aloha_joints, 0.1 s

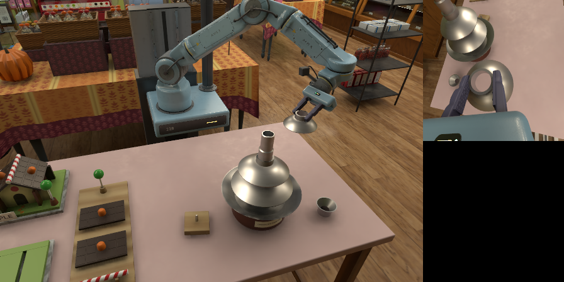R joints -57 49 -16 74 -68 108 -86, 513 315 224, 21 -79 -58, -97 -26 0, 39. Torso joints 522. Base. Camera 1188 -168 676, -78 23 -59, 29 96 0
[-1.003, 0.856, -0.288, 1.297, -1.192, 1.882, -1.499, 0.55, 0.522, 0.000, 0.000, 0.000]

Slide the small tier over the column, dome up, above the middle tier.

[-0.964, 0.802, -0.320, 1.291, -1.221, 1.886, -1.584, 0.00, 0.522, 0.000, 0.000, 0.000]
